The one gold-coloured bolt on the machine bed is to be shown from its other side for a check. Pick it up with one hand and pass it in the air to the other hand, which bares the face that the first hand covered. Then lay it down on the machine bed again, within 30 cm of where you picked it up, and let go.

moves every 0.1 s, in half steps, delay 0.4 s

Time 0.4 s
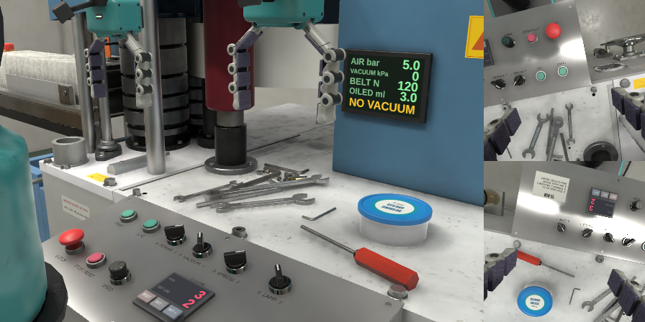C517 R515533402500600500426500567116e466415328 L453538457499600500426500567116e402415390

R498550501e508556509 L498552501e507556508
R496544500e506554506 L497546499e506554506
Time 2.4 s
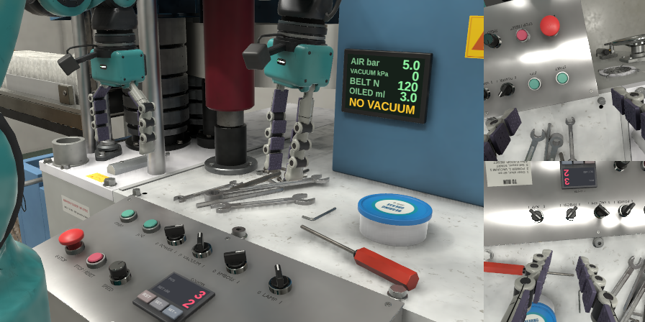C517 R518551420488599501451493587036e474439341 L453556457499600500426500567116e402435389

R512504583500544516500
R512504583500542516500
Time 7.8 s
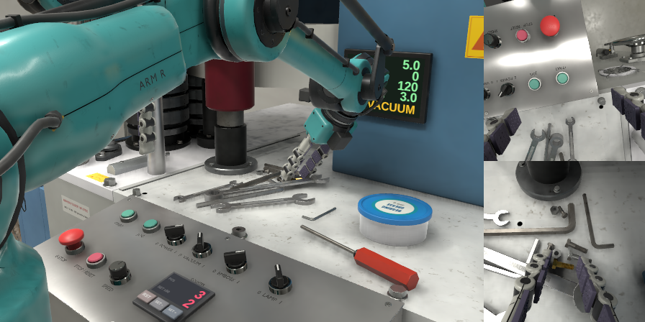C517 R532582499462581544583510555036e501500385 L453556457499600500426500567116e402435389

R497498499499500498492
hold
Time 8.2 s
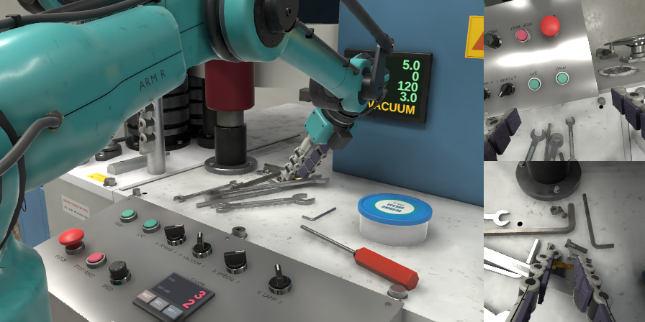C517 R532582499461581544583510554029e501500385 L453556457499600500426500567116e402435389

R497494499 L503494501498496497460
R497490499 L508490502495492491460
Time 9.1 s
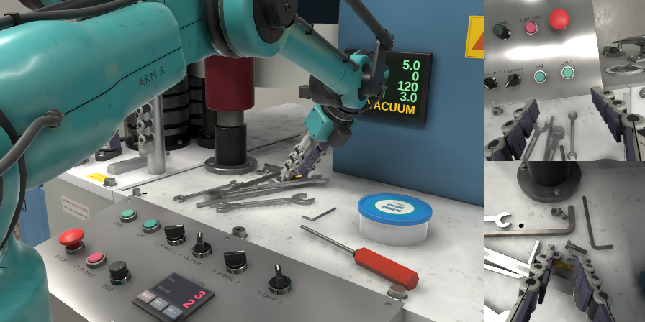C517 R532580499461581543583510554028e500499384 L456554457507600496422508562073e401434389

R486442467514510533500 L537468504477474472500
R486444462514512533500 L537470504477474472500
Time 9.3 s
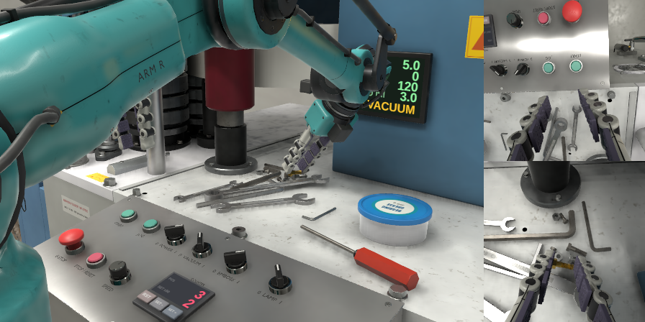C517 R531577499460580545583512554028e501496383 L459552457515599493418517555032e400434389

R486446462515512535500 L537470504475476473500
R486446459517512534500 L537470504475476473500
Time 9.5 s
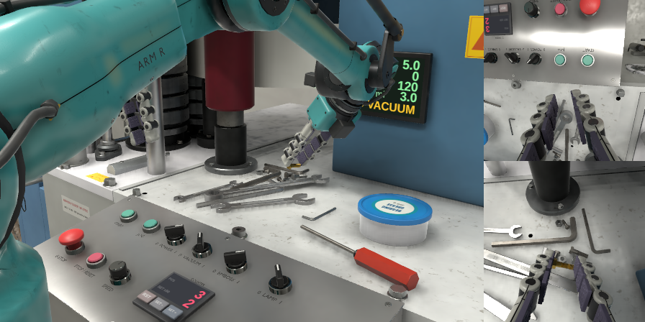C517 R531572497456575549584515552028e501491381 L462550458525596489416527548021e400434389

R487448457517510534500 L539470503474476474500
R486450455516510532500 L539472503472478475500
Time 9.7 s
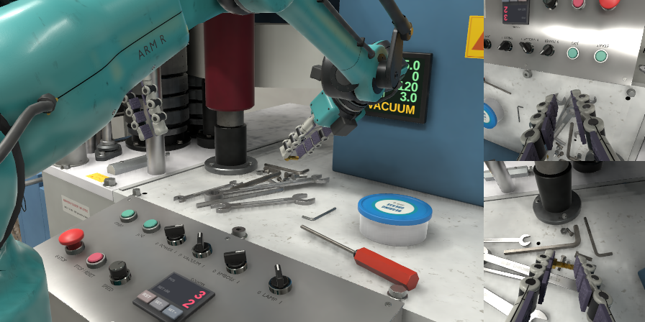C517 R530568494451568554584521550028e502487379 L465547458533593485416537539021e399435390

R488452454514510533500 L539472503471478473500
R488452454514512533500 L539472503469480474500
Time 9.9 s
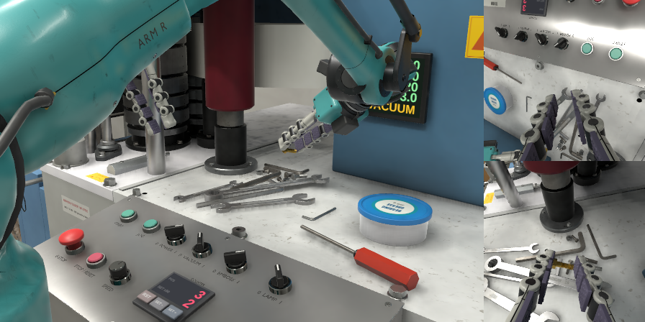C517 R529562490446559560583529547028e504482374 L470544458544588481417548528021e400435393

R487452452515512535500 L539472503469480474500
R486454451517512534500 L539474503468482476500
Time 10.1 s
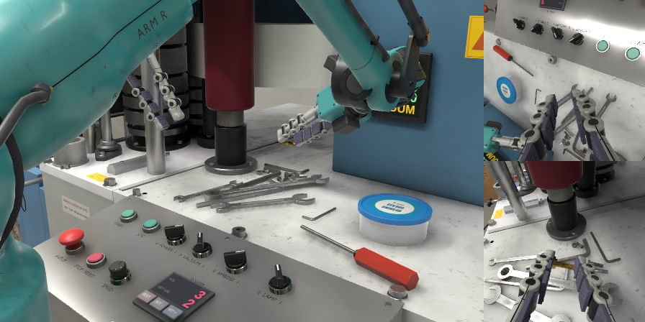C517 R528558486442550564582535546028e504479372 L473542459552583477419556518021e400436395

R488456450517510534500 L539474503468482476500
R488456450516510532500 L541474504466482476500
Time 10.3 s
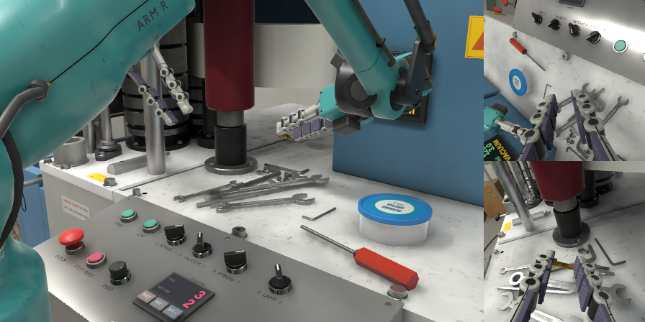C517 R527555484441544567580539545028e505477371 L476540459557578475421561511021e401436396

R488458450516510532500 L541476504466484476500
R488458450516512532500 L541478504464486477500
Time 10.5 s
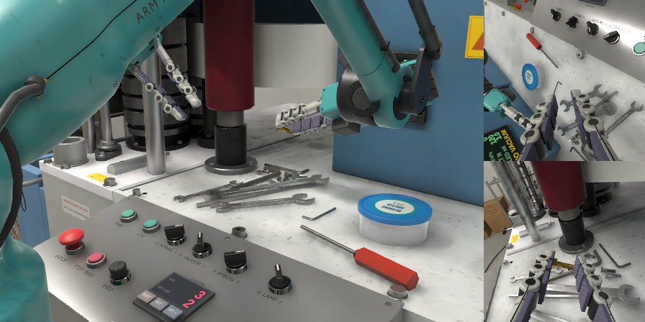C517 R526551480440535571578545544028e505475368 L480538459564571472426567500021e401437399

R488458450517512534500 L540480502464486477500
R489458449517510534500 L541480504464488477500
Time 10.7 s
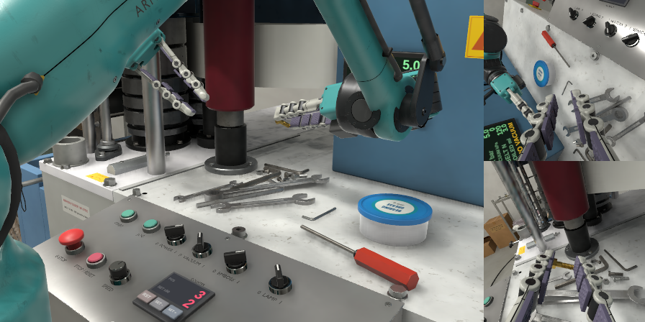C517 R526548475439525575575550543028e506473366 L483536460570564469431571490021e402438402

R488460447517510534500 L541482504464488477500
R488460447516510532500 L543484503463490479500
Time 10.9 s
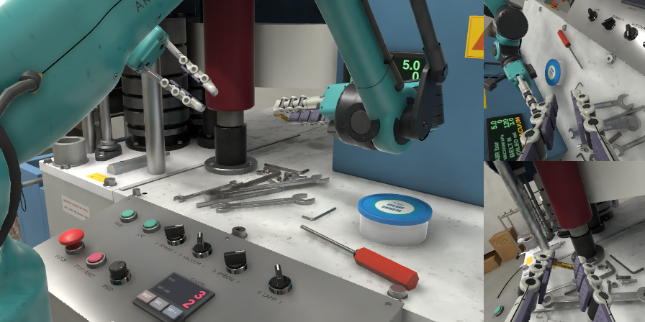C517 R525544471440516578571555543028e506471364 L487534460576556467436574479021e404440405

R487462448514510533500 L543486503463492479500
R489464449515510531500 L540488502463494479500
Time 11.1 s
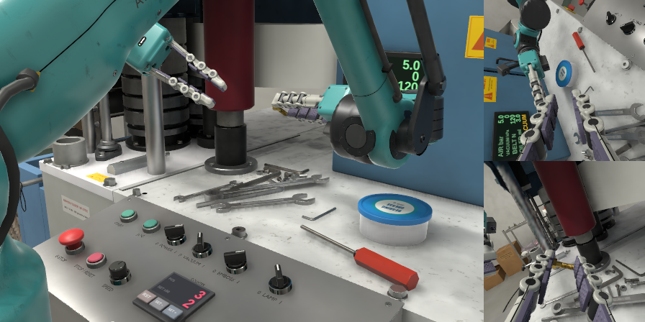C517 R524541467442507581567560544028e507470363 L491533460581547465442576469021e405442409

R490468453514510529500 L539490503465494478500
R491474464510508522500 L531494503471496482500
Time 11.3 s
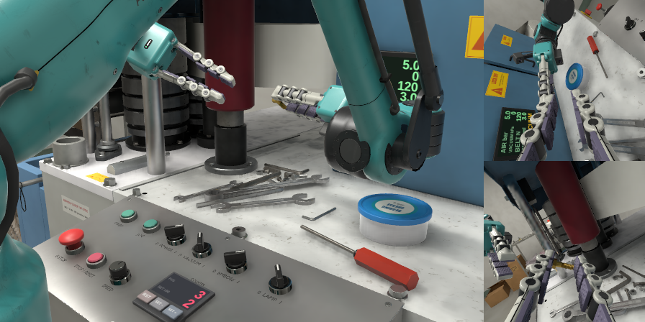C517 R523538462444497583562564544028e508470362 L495531460585538463449576459021e407444413

R493480476509506516500 L522496502480498488500
R495486487505502509500 L510496501489498492500
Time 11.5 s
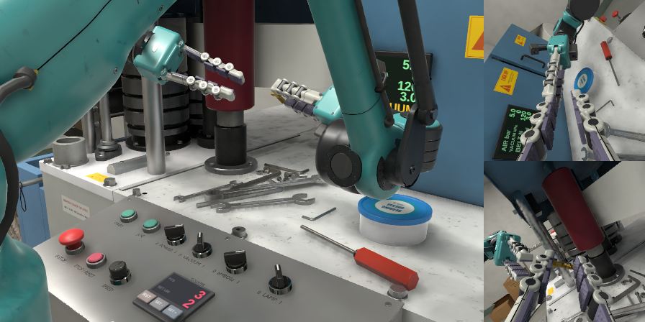C517 R523535458448488584558568545028e508469361 L499530461588529462454573450021e409447416

hold
R496496497
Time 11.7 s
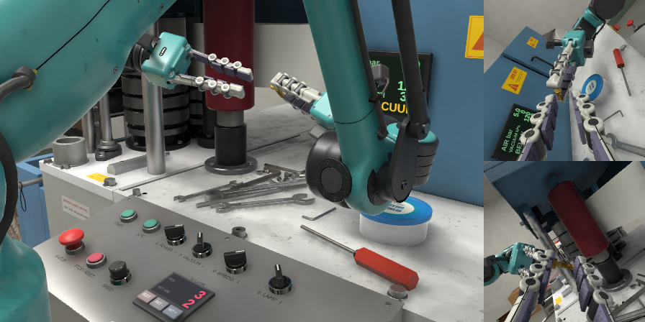C517 R522532454452480585553571546028e508469360 L502530461590519461459570442021e412450420

hold
hold
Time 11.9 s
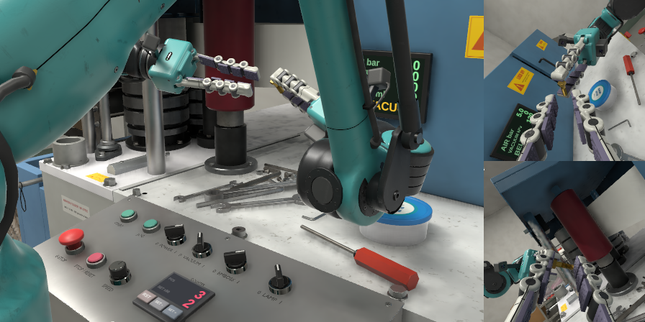C517 R522531451455476586550573547028e508469360 L505530461591513460463568436021e414453423

hold
hold
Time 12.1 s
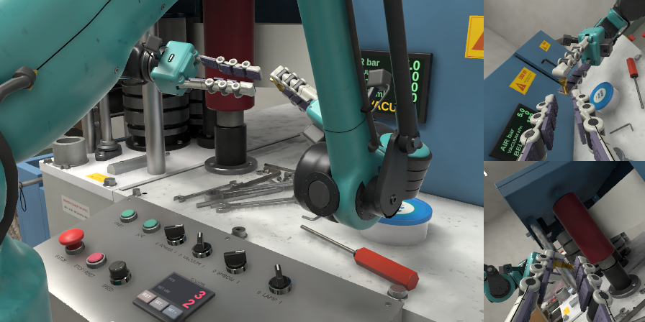C517 R522530451455474586549573548028e509469360 L505529461591511461464567435021e415453423

hold
L496494500
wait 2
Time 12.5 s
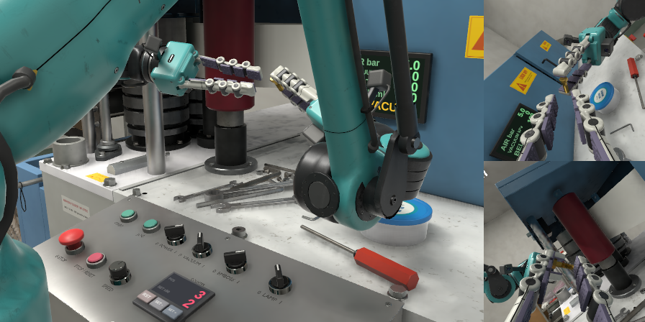C517 R522530450455474586549573548028e509469360 L505529461591510461464567435021e415453424

hold
hold
L500496496
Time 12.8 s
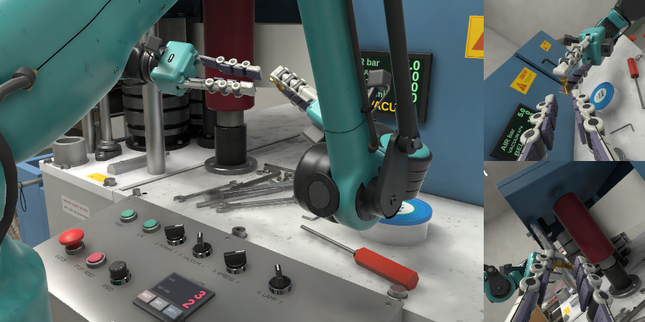C517 R522530450455474586549573548028e509469360 L505529461591511461464567435021e414453423

L503496489
L509496483
L516496480
L520496479501498502500
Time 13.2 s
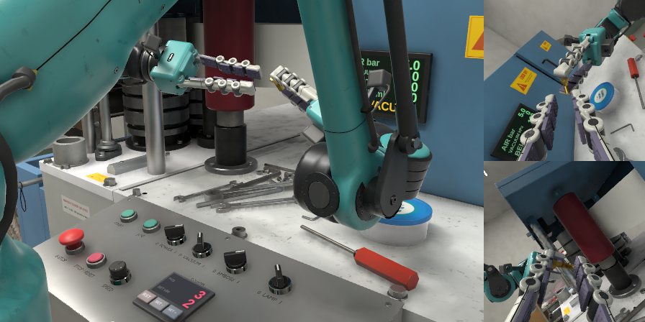C517 R522530451455474586549573548028e509469360 L505529461591511461464567435021e414453423

L523496480
L522498483
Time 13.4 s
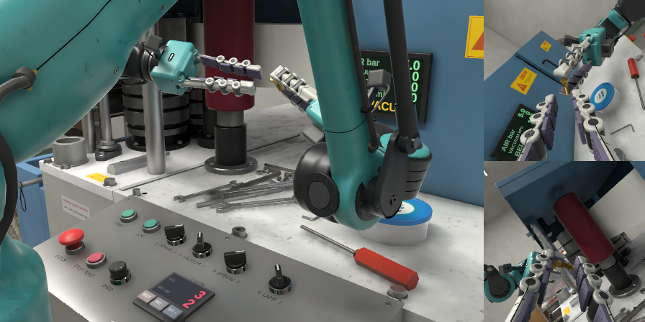C517 R522530451455474586549573548028e509469360 L506529460591511461464567435021e415453423

L521500488
L514500492
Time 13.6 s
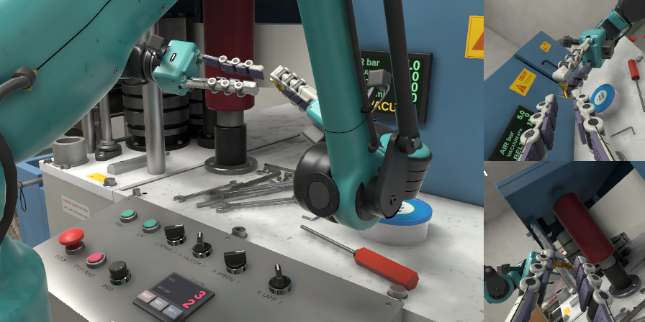C517 R522530450455474586549573548028e509469360 L507529459591511461464567435021e415453422

L509498495
hold
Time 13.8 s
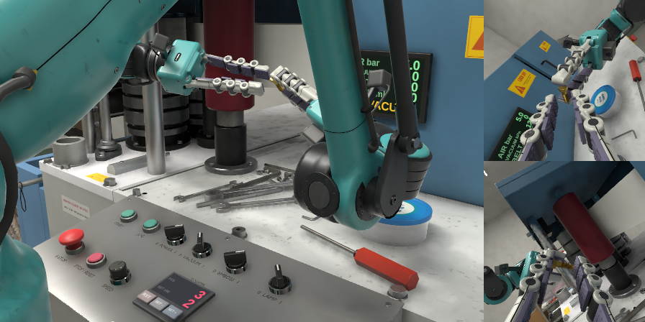C517 R522530451455474586549573548028e509469360 L509529457592511461464567435021e416452421

hold
hold
